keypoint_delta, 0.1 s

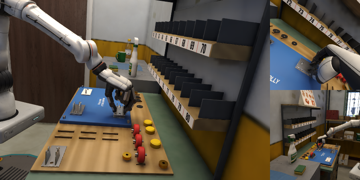R -26 358 799, 11 99 0, 99 -11 5, 25, tips 21 43 176, 33 88 178, 10 89 178, -14 61 79, -31 59 72. Base. Camera 423, 4 31 95, 99 -12 0

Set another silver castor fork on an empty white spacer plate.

R500500500514499501484502499t505531489i498485495m499486495r499500500l501500500 B500500500
